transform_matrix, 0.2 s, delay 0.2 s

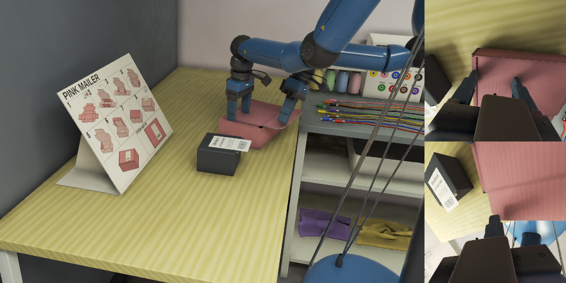R 369 14 113, 15 41 -90, -1 -91 -42, 0. L 531 8 90, 2 -4 -100, -8 -100 4, 70. Base. Camera -100 1185 617, 48 -77 -43, -84 -54 3
right matrix: 0.989 -0.013 0.147 0.369 -0.073 -0.908 0.413 0.014 0.128 -0.419 -0.899 0.113; gripper: 0.000
left matrix: 0.997 -0.078 0.021 0.531 -0.077 -0.996 -0.045 0.008 0.025 0.043 -0.999 0.090; gripper: 0.070
base: 0.000 0.000 0.000

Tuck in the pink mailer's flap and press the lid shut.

right matrix: 0.993 0.003 0.119 0.368 -0.048 -0.907 0.419 0.007 0.109 -0.422 -0.900 0.103
left matrix: 0.997 -0.076 0.017 0.530 -0.075 -0.996 -0.050 0.008 0.021 0.049 -0.999 0.076
